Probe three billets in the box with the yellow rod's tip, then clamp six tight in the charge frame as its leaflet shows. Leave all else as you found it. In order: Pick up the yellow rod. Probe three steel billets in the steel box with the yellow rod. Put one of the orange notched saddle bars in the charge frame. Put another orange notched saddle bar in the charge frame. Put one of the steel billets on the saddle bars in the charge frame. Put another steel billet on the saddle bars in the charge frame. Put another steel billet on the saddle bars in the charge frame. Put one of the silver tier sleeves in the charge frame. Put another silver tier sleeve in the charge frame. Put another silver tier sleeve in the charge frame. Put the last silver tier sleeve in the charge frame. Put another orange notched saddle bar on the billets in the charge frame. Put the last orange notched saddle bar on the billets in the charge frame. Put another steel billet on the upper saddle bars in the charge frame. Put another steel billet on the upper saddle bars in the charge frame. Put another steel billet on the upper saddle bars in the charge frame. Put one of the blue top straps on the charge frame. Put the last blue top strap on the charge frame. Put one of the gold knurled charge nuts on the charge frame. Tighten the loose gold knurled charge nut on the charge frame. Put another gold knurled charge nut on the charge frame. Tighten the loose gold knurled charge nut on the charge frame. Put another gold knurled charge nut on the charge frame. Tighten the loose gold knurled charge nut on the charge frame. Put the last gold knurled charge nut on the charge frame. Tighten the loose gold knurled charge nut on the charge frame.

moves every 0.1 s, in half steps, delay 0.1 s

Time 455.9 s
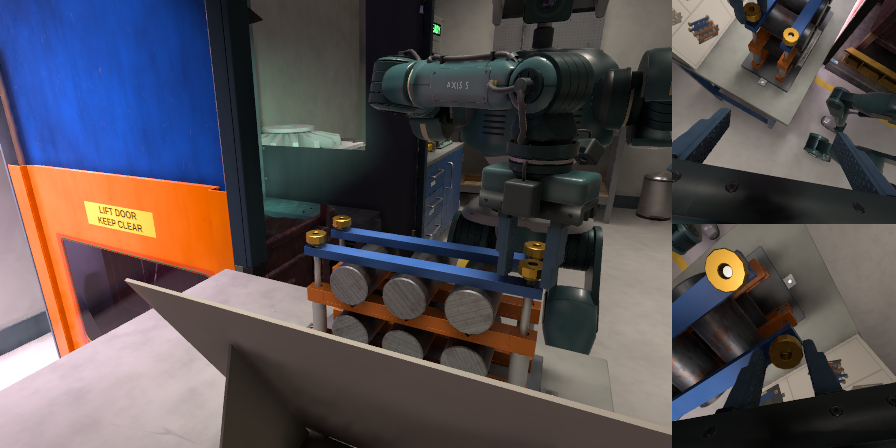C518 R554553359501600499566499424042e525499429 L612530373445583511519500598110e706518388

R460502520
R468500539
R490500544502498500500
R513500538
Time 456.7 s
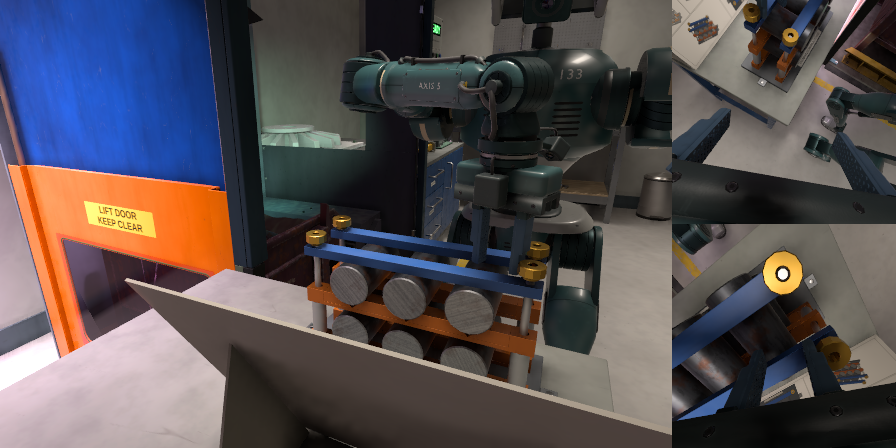C518 R552554371499600500565500424039e514498435 L611530373445583511519500598110e706518388

R542498479e536494479
R530500464
R510500458
R486500460
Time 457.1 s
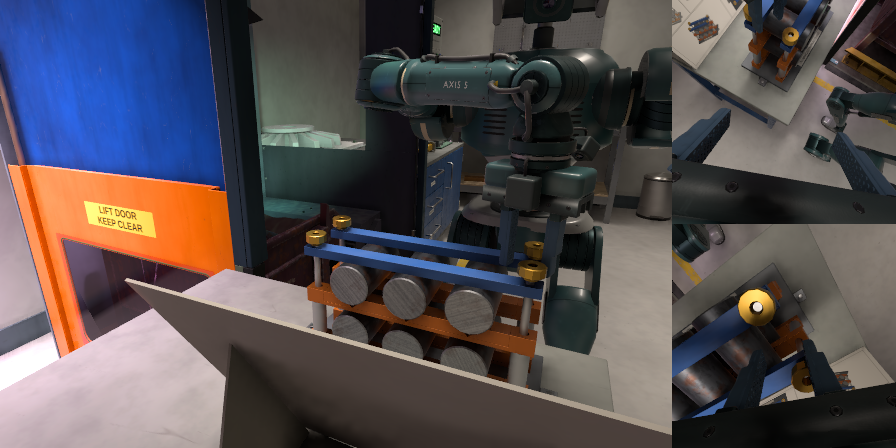C518 R560554365500600500566500425041e522498431 L612530373445583511519500598110e706518388

R471500466
R462500472
R459500483
R457502500
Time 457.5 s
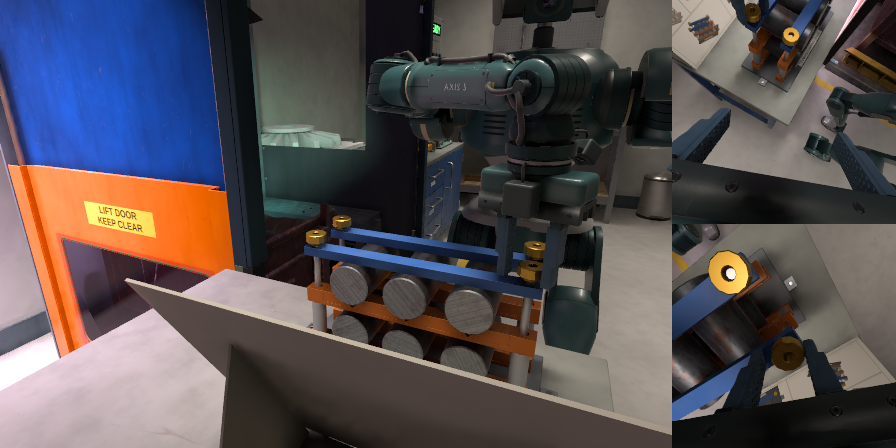C518 R555554360501600500566499425042e525499429 L612530372445583511519500598110e706518388

R457500519
R468500539
R492500543
R513500538e473488517
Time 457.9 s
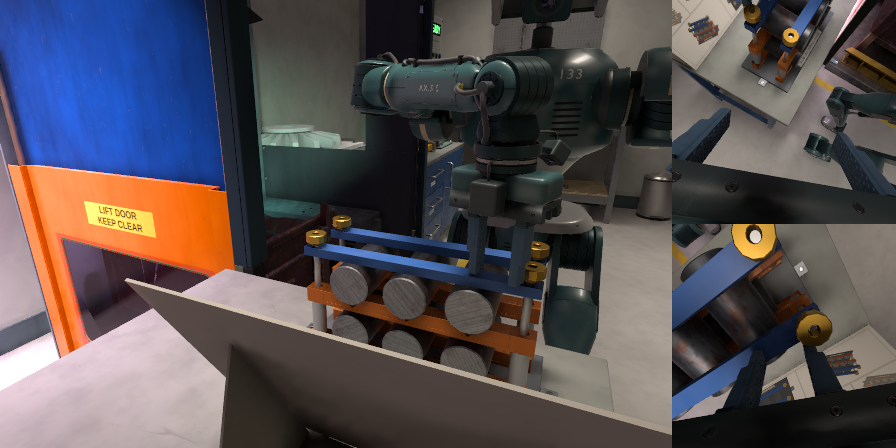C518 R547554364500600499565499424041e516499434 L611530373445583511519500598110e706518388

R531500534
R542500529
R546500518
R545500499
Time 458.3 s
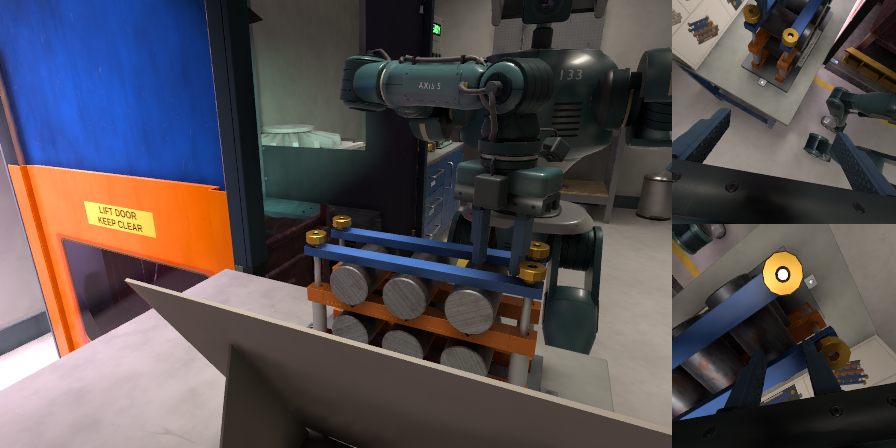C518 R552554371499600500565500424039e514498435 L611530373445583511519500598110e706518388

R542500479
R530500464
R510500458
R486500460
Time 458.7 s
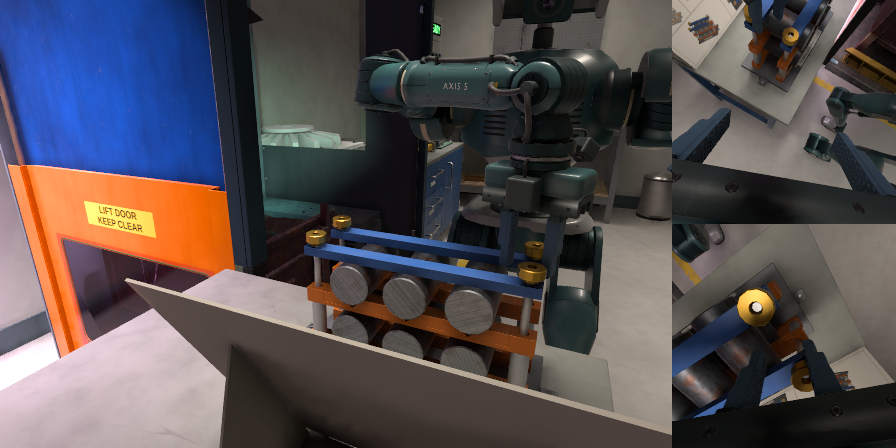C518 R560554365500600500566500425041e522499431 L612530373445583511519500598110e706518388

R471500466
R462500472
R461502483
R459502500500502502500
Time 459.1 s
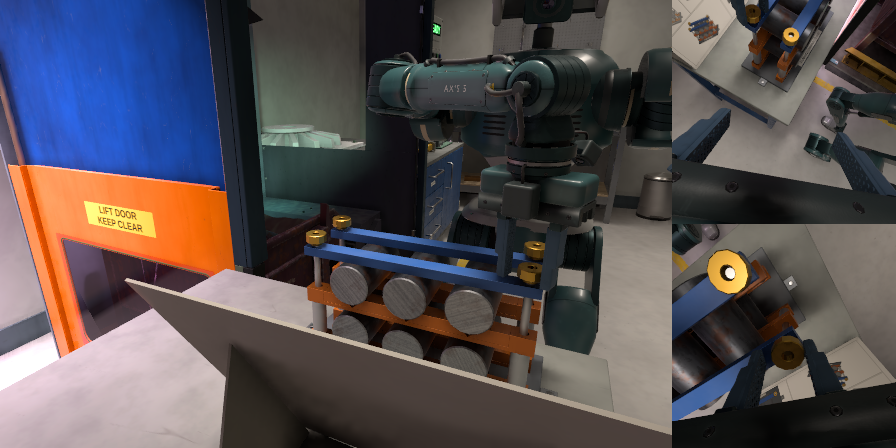C518 R554554359501600499566499425042e525500429 L612530372445583511519500598110e706518388

R457502519e467488516
R468500539e454488524
R491500546
R513500538
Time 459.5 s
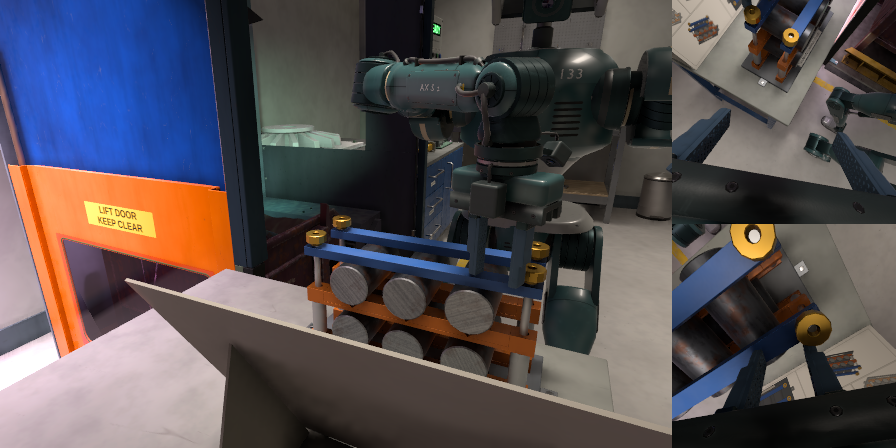C518 R547554364500600499565500424041e516499434 L611530373445583511519500598110e706518388

R531500536
R542500537
R546500528
R548500505
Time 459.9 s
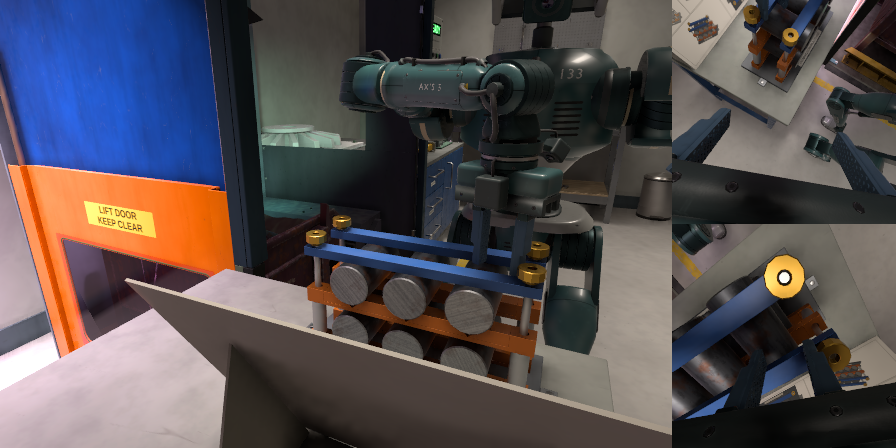C518 R553554371500600500565500424041e513498436 L612530373445583511519500598110e706518388

R545500481
R532500463
R514500455e550498475
R491502455
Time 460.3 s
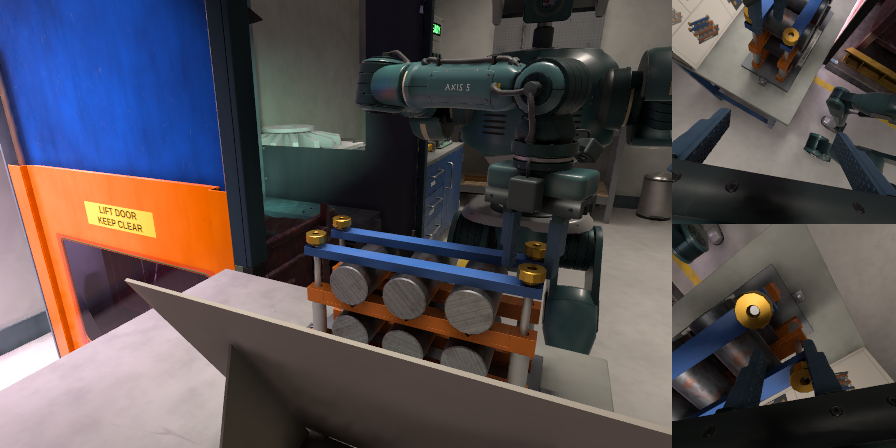C518 R560554365500600500565500424041e523499430 L612530373445583511519500598110e706518388

R479500464498500500460
R483502481
hold
R498500499
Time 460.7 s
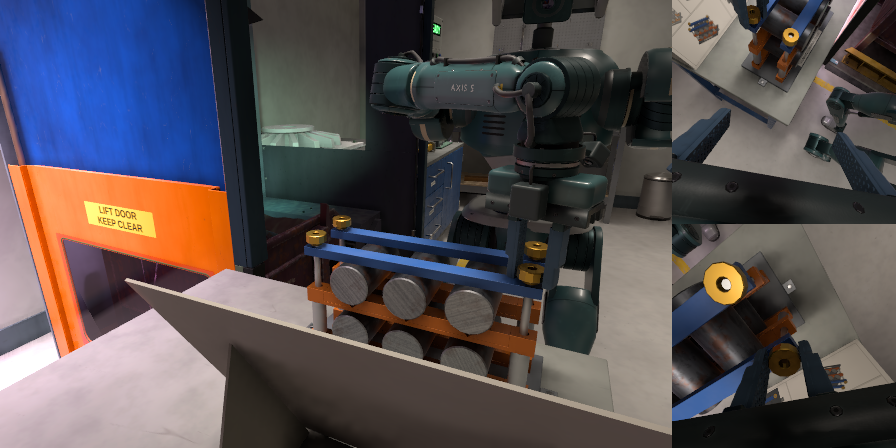C518 R558554360500600500565500424031e526499429 L612530373445583511519500598110e706518388

R498500499500500500500
hold
hold
R498500499500542500500
R498500499500586500500
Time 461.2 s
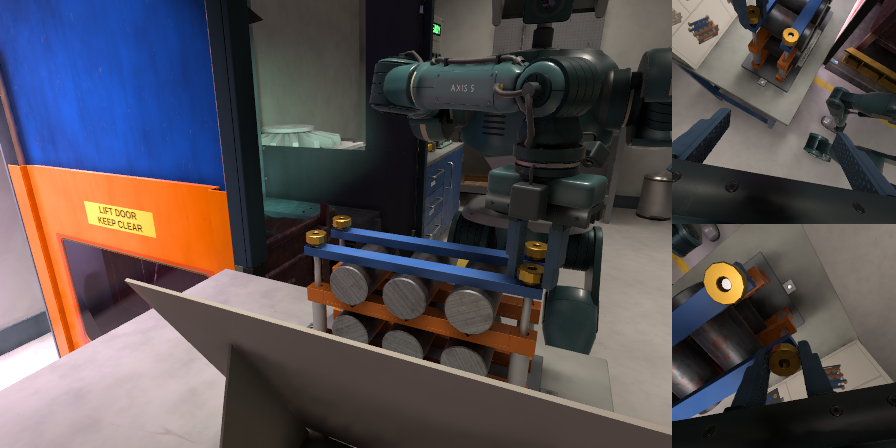C518 R558554360500600500557500418031e526500429 L612530373445583511519500598110e706518388

R498500499500604500500e501492498
R498500499500606500500
R498500499502606500500
R498500500502606500500
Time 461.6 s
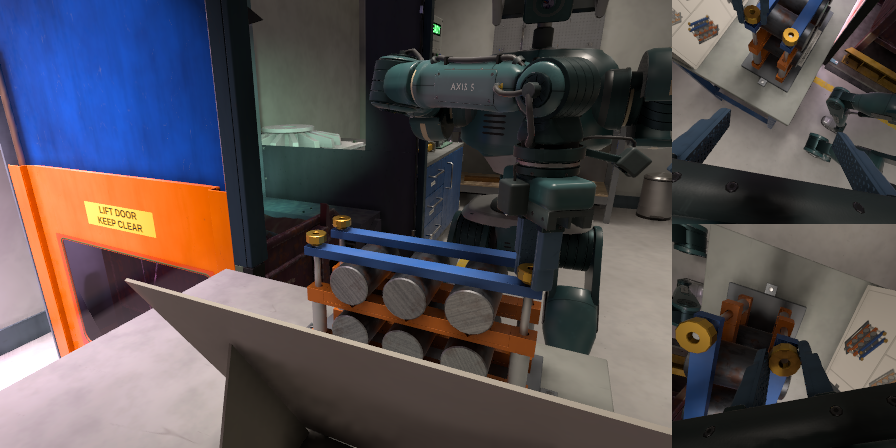C518 R558555360500600499485500401031e526499429 L612530373445583511519500598110e706518388

R498500500502606500500e502492500
R498500500502606500500
R500500500500496500500
hold
